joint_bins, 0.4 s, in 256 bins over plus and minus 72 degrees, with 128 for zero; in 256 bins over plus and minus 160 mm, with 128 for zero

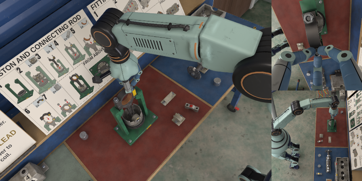R joints -16 31 60 -3 81 58, 567 152 265, 0 -1 -100, 74 -67 1, 7, tips 0 -11 146, 12 4 146, -9 8 146. Torso joints 274. Base. Camera 188 358 863, 48 -28 -83, -70 -70 -17

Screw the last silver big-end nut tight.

128 128 128 128 128 149 0 128 127 129 128 131 129 124 127 129 128 128 128 128
